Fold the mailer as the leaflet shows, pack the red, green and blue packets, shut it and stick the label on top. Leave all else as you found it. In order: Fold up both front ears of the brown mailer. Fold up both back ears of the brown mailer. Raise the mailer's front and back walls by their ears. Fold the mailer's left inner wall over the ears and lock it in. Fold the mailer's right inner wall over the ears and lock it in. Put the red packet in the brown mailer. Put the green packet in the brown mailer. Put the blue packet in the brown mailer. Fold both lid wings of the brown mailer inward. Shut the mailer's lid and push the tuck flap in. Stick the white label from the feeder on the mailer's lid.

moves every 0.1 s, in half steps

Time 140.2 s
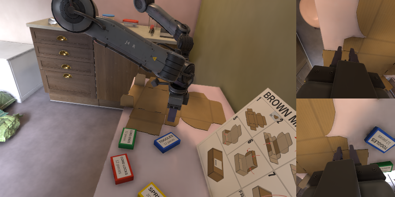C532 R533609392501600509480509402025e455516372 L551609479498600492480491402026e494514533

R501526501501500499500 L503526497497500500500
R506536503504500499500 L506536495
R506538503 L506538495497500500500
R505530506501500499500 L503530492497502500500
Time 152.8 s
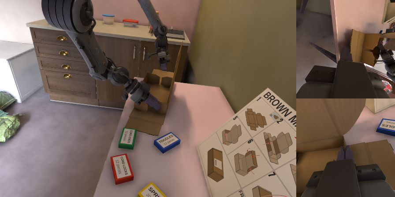C532 R522608410583554489479512403006e451515371 L535609499515569430473434430000e482500563

R507510505489500502500 L496446455498496491500
R506510503489500502500 L497444449499496490524
R506508503487500501500 L498446448502496490500
R504510504487498501500 L497448440503496489540
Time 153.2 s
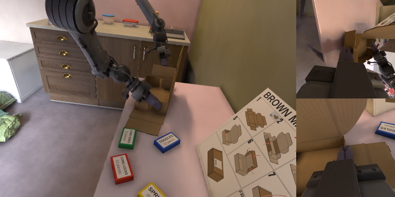C532 R523608410582555483477503403006e451516374 L534597488522569431471437428010e473496566

L496458436505494487539
L497468438506494486540e470506485
L496482436509492483534
L498494442512490484500
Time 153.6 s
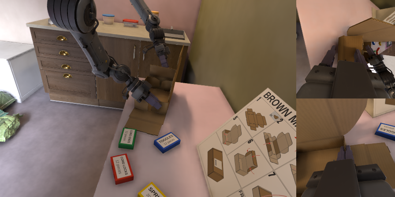C532 R523608411582555482478500402006e452516376 L533591474533570437468445423066e466498562

L497504449511490485500
L499512457509492486500
L497520464510494491500
L500524467514494492500
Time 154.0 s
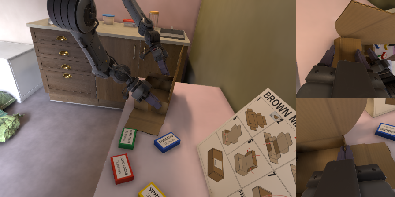C532 R523608411582555482478500402006e452516376 L532594465543572445468455417066e460503552

L503530473520494495500
L502536479524492497494
L502536487529490496500
L499536496533490494482
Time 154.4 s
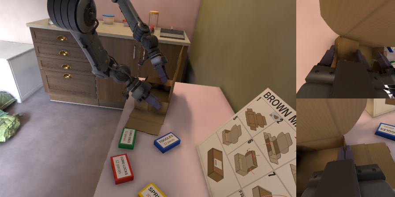C532 R523608411582555482478500402006e452516376 L533601460548579462472473408062e457508541

L500536503533490494500
L497536506531490496478
L498540507529492496500
L496542504521494497500
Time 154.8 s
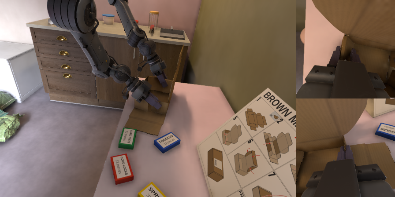C532 R523608411582555482478500402006e452516375 L534607463554582483478495403035e457511528

L496540501511496500500
L494536500503500500490
L497524503500500500490
L496518504501500501490
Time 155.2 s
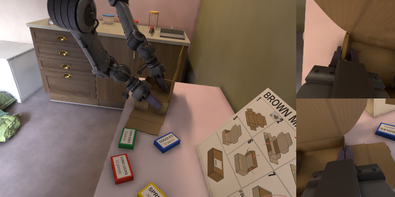C532 R523608411582555482478501402006e452516375 L534611464555583487478499402029e458512525

L497516511503498500490
L498516515503498500490
L499514523
L500512524508498500490
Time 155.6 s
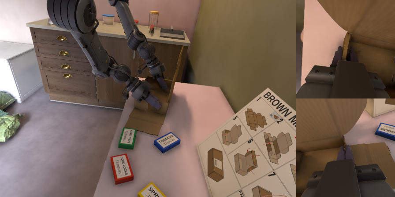C532 R523608411582555482478501402006e452516376 L534611464555582484478496403025e458512527

L499512520508496500490
L498512515510496502490
R503510503 L497512514510498502490
L497512511508498500490
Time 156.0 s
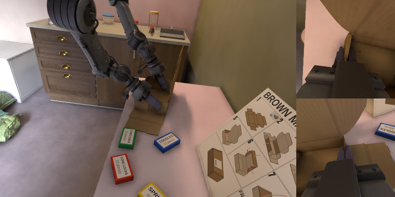C532 R523608410582555482478500402006e452516376 L534611465555582485478497403017e458512527

L497510508508498500491
L497510508508498500492
L495510507507496502492
hold
hold
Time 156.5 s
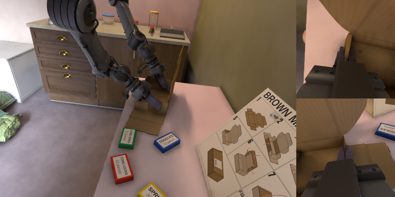C532 R523608410582555482478500402006e452516375 L534611465555582486478498403015e458512527

hold
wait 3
L495510507504496502510
L495510507504496502506
hold
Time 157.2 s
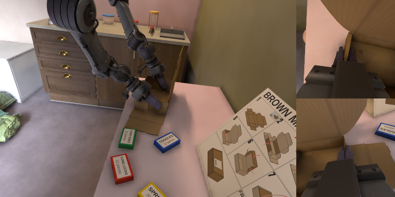C532 R523608410582555482478500402006e452516375 L534612466555583487478499402024e458512527

hold
hold
L503502506
hold
L501500504
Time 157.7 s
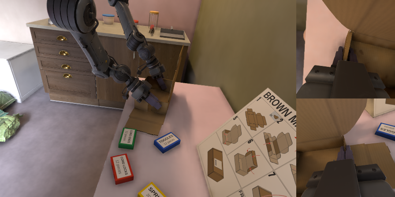C532 R523608410582555482478500402006e452516376 L533613465555583488479499402021e458512526

L501500504501500499490
L501500504501500499490
L501502501503500500492
L501500501501498501493
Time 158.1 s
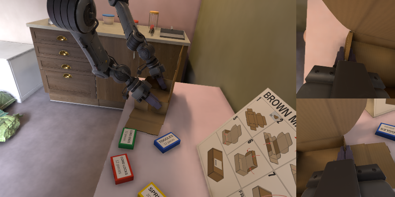C532 R523608411582555482478500402006e452516375 L533612466555583487478499402015e458512526

L501500501501498501493
hold
L503500500501496501493
L503500500501496501493
L503500500501496501493
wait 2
L503510500501496501507
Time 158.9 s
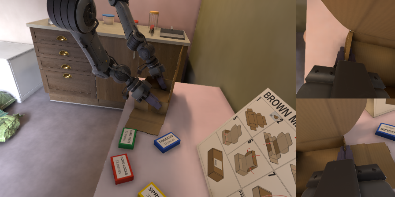C532 R523608411582555482478500402006e452516375 L533612466555583487477500403013e458512527

L503520500
L503524500
L501530501
L501534501500494500500
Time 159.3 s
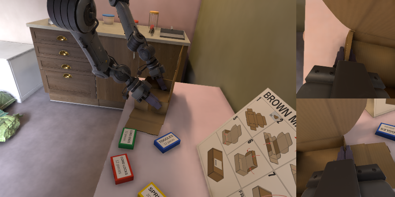C532 R523608411582555482478500402006e452516375 L533614466554583487477500403015e459512526

L501526501501494499507
L501524501
L503520500500496497510
L503520500500496497506
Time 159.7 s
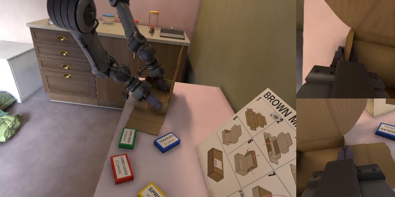C532 R523608411582555482478501402006e452516375 L533615466552584488478500403025e459513525

hold
hold
hold
hold
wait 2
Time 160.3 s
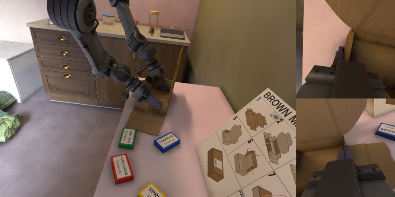C532 R523608411582555482478501402006e452516375 L533615466552585488478499402020e459513525

R504510502499498499518 L503498500
L503484500500498492479
R506510500 L504484502e500498506
R508510500 L504490499499498496500
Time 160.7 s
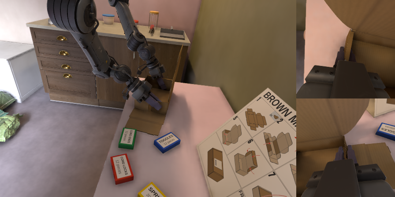C532 R523608411581555483479500402016e452516375 L533614466553584488478500402013e459513526

hold
R504500499499500499500
R496474498504500507500e505492458
R486444499508498517500e499480419
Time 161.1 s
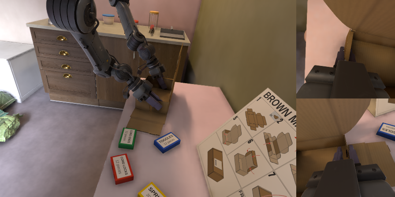C532 R523606411579559484480501402024e453515371 L534613466555583488478500402013e459513526

R477434486510496520476e491468402
R469446466515494519500
R467462441518494516500
R468478418519492512500
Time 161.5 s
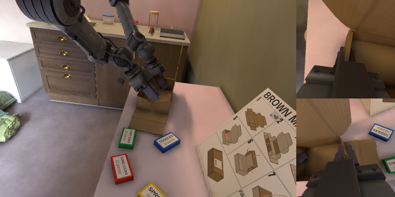C532 R517595406571570493482508402018e450506347 L534613466555583488479500402013e459513526

R470492414522490509500
R476502424527490508500
R483510437531488507500
R490516447534486504500e517442444
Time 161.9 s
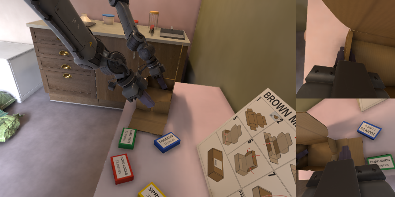C532 R511594388565575514489527404000e449489327 L534613466555583488479500402013e459513526

R489518450535486503500e517454460
R492520453535486503500 L501500501493500501500
R492522456535486506500 L500500503489500502500
R493522457534486504500 L500500506487500504500
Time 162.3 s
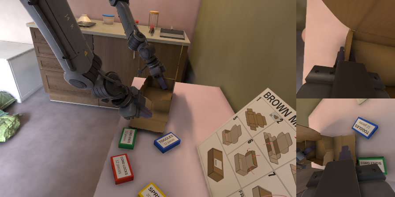C532 R509598377561569540497551414000e452482320 L534613466554583485479496402013e459512528

R494534464530488503500 L500502503487500504500
R498562483518494502500 L499502501489500502500
R507570510508498500500 L500500503490500501500
R510544537
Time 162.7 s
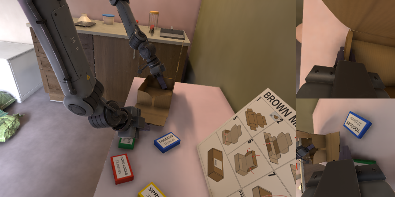C532 R509609373557563553501564423000e455490327 L534613467553582478479487403013e459511531

R512508549
R514476544499500499500 L499500496504500499500
R512456540e505478479 L499500496510500499500
R514444544500500497500 L498498489510500499500
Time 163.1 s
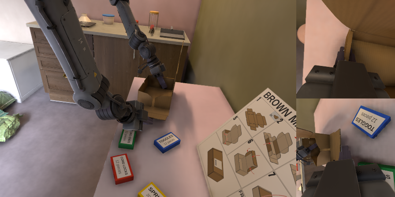C532 R511607382557562553502564423000e456490327 L534613468553582481480490403013e459512530

R515444546497502497524 L499498493511500498500
R513448550494502500500 L497500497511500498500
R516454553492502500540 L497502497509502498500
R520462557492504500540
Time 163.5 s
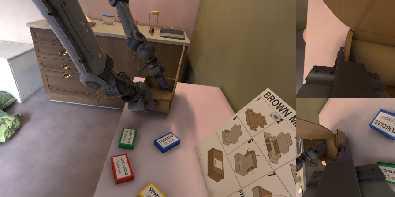C532 R514594393559564549501561420009e455486323 L534613466555583488480499402013e459512526

R520472560490504498540 L499500499503502500500
R521484562485506498540
R520498557483506499528e511536530
R518508549486506499500
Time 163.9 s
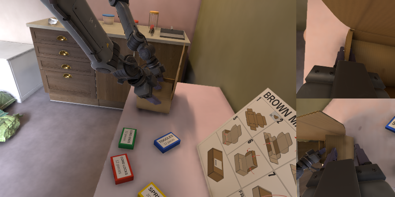C532 R518591405561568541498553415059e456491327 L534613466554583488479499402013e459513526

R515514540489504500500
R514520536487504501500
R513528532484506504500
R512534527480508505500
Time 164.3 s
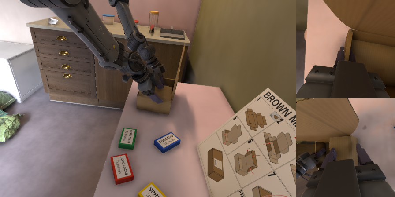C532 R522595414561573530494542410065e458499336 L534613466554583489479500402013e459513526

R508538517476508506494
R504538510471510507500
R501538501469510507482
R500536497467510509500e513532559
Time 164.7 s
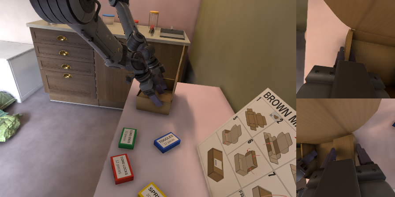C532 R523603417559580511486523404063e459507348 L534613466555583489479501402013e459513525

R499534490469510507470e517530557
R496536490473508506500
R495540494480506505500
R496538498490504504497
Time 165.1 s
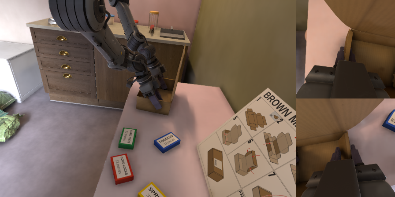C532 R523610414555583490479501402034e462512359 L534613466554583489479501402013e459513526

R496528498497500500488
R499516496500500500500
R498514491
R495512486
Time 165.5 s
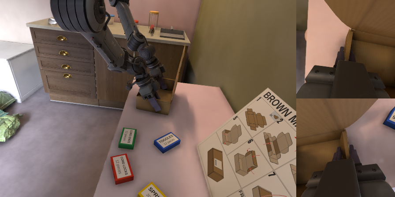C532 R523612413555583490479502402027e461512359 L534613467554583489479501402013e459513526

R495510480
R494508476494500503495
R495508480494500503490
R498506489
